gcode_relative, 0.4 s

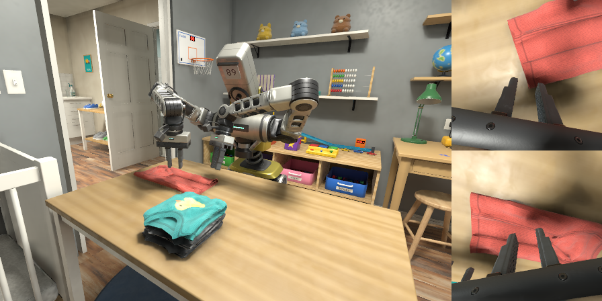R 450 -63 872, -9 -7 -99, 47 -88 2, 29. L 339 41 856, 31 -4 -95, -47 -87 -12, 29. Base. Camera 1019 515 1143, -82 -52 -26, -54 84 2

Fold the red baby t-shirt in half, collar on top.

T1 G91 G1 X10.2 Y49.4 Z-9.5 A-2.2 B1.8 C-14.5 S28.5
T2 G91 G1 X-0.3 Y-1.2 Z-3.7 A-5.5 B3.1 C13.4 S28.9
